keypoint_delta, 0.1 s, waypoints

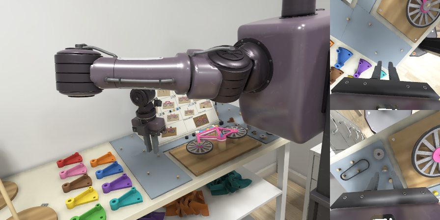R 340 530 999, 0 100 0, -99 0 -16, 34. L -103 446 752, 0 100 0, 85 0 -52, 19. Base. Camera 1376, -5 37 93, 99 13 0

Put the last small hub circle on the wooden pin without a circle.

R501518499499500501499500501 L501500500 B500500500
